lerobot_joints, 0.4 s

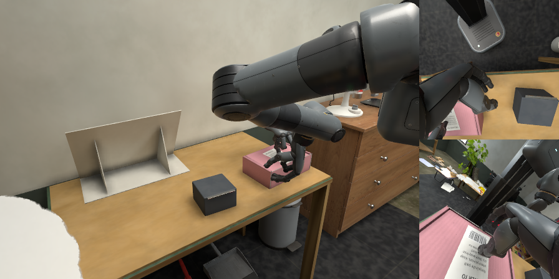R joints 66 57 -112 66 -42 86 25, 398 -270 119, -23 9 -97, -89 40 24, 56, tips 17 10 123, 27 83 125, 6 83 125, -13 41 67. L joints 72 16 -106 112 44 -80 -46, 378 -71 143, 82 14 -55, 54 9 83, 28, tips 17 -24 124, 26 -69 125, 6 -69 124, -13 -40 67. Torso joints 763. Base. Camera 135 641 592, 51 -75 -41, -83 -55 -3
{"right_j1.pos": 65.7, "right_j2.pos": 56.9, "right_j3.pos": -112.0, "right_j4.pos": 66.2, "right_j5.pos": -42.0, "right_j6.pos": 85.7, "right_j7.pos": 25.5, "right_grip.pos": 58, "right_thumb_x.pos": 16.9, "right_thumb_y.pos": 10.3, "right_thumb_z.pos": 123.4, "right_index_x.pos": 26.8, "right_index_y.pos": 82.6, "right_index_z.pos": 125.0, "right_middle_x.pos": 5.6, "right_middle_y.pos": 83.0, "right_middle_z.pos": 124.8, "right_ring_x.pos": -13.1, "right_ring_y.pos": 40.6, "right_ring_z.pos": 67.0, "left_j1.pos": 72.3, "left_j2.pos": 15.6, "left_j3.pos": -106.3, "left_j4.pos": 111.9, "left_j5.pos": 43.8, "left_j6.pos": -80.4, "left_j7.pos": -46.4, "left_grip.pos": 29, "left_thumb_x.pos": 16.9, "left_thumb_y.pos": -24.2, "left_thumb_z.pos": 123.9, "left_index_x.pos": 25.5, "left_index_y.pos": -68.8, "left_index_z.pos": 124.8, "left_middle_x.pos": 5.6, "left_middle_y.pos": -68.9, "left_middle_z.pos": 124.4, "left_ring_x.pos": -13.1, "left_ring_y.pos": -40.3, "left_ring_z.pos": 66.9, "t1.pos": 762.6, "forward.pos": 0.0, "left.pos": 0.0, "turn_left.pos": 0.0}

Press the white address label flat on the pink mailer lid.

{"right_j1.pos": 63.9, "right_j2.pos": 49.4, "right_j3.pos": -111.9, "right_j4.pos": 50.7, "right_j5.pos": -40.2, "right_j6.pos": 91.7, "right_j7.pos": 20.1, "right_grip.pos": 59, "right_thumb_x.pos": 17.2, "right_thumb_y.pos": 10.8, "right_thumb_z.pos": 123.6, "right_index_x.pos": 27.2, "right_index_y.pos": 82.7, "right_index_z.pos": 125.1, "right_middle_x.pos": 5.6, "right_middle_y.pos": 83.1, "right_middle_z.pos": 124.9, "right_ring_x.pos": -13.2, "right_ring_y.pos": 40.6, "right_ring_z.pos": 66.5, "left_j1.pos": 72.3, "left_j2.pos": 15.5, "left_j3.pos": -106.4, "left_j4.pos": 111.7, "left_j5.pos": 43.8, "left_j6.pos": -80.3, "left_j7.pos": -46.4, "left_grip.pos": 30, "left_thumb_x.pos": 16.8, "left_thumb_y.pos": -24.4, "left_thumb_z.pos": 124.3, "left_index_x.pos": 25.6, "left_index_y.pos": -68.7, "left_index_z.pos": 124.9, "left_middle_x.pos": 5.6, "left_middle_y.pos": -68.2, "left_middle_z.pos": 124.4, "left_ring_x.pos": -13.2, "left_ring_y.pos": -39.8, "left_ring_z.pos": 66.5, "t1.pos": 762.8, "forward.pos": 0.0, "left.pos": 0.0, "turn_left.pos": 0.0}
